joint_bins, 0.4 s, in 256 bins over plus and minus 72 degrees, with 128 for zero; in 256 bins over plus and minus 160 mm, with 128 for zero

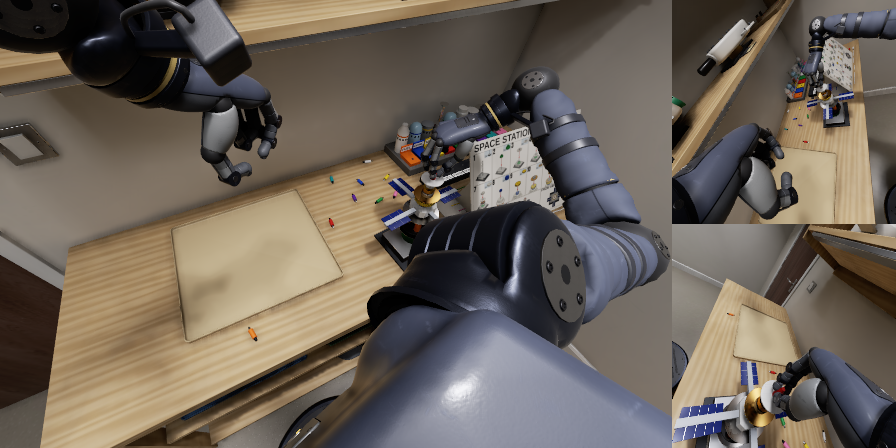R joints -49 49 77 95 109 -96 -64, 229 -580 278, 9 12 -99, 79 60 15, 0, tips 16 39 124, 24 54 126, 6 54 125, -10 43 57, -22 42 51. L joints 106 -1 -72 98 91 -72 30, 338 -199 477, 0 0 -100, -25 97 0, 10, tips 18 -29 106, 18 -65 108, 7 -43 74, -10 -40 66, -21 -40 59. Torso joints 809. Base. Head -51 51. Camera 97 -57 694, 40 -49 -78, -78 -63 0

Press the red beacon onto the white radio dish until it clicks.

128 128 127 128 128 128 127 0 128 128 128 128 128 128 128 128 128 128 128 128 128 128 128 128 128 128 128 128 128 128 27 128 128 128 128 128 128 128 128 128 128 128 128 128 128 128 128 128 128 128 128 128
